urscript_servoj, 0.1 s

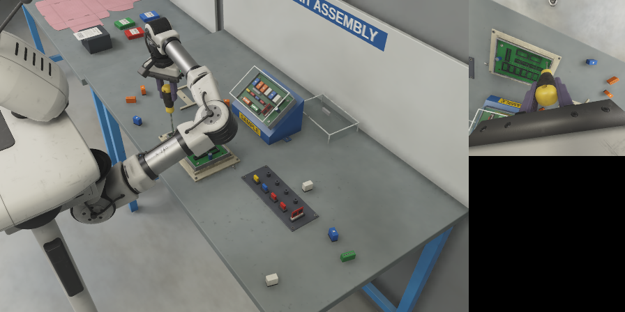R joints 19 111 -72 103 -65 102 -124, 596 274 194, 1 0 -100, -56 83 0, 31. Torso joints 556. Base. Camera 111 -853 1044, 40 62 -68, 83 -55 -1
servoj([0.3309, 1.9453, -1.2495, 1.7968, -1.1350, 1.7723, -2.1640])
rq_move(182)
set_torso([0.556])
set_base([0.000, 0.000, 0.0000])

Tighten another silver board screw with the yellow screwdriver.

servoj([0.3495, 2.0074, -1.2998, 1.7947, -1.0852, 1.7212, -1.6571])
rq_move(204)
set_torso([0.555])
set_base([0.000, 0.000, 0.0001])
